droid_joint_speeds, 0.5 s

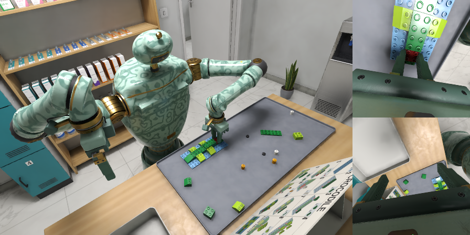R joints 159 60 -109 95 -130 159 -105, 440 -365 1152, -1 -1 -100, -96 29 0, 110. L joints 110 37 -102 131 -123 96 -29, 386 121 838, 1 0 -100, -100 7 -1, 25. Torso joints 202. Base. Camera 855 -390 1542, -66 42 -62, 61 78 -13

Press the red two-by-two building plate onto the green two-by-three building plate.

[0.00, -0.01, 0.00, -0.01, 0.00, 0.00, 0.00, 0.00, -0.05, -0.01, -0.04, -0.02, -0.05, -0.03, 0.01, 1.00, -0.001, 0.000, 0.000, 0.000]
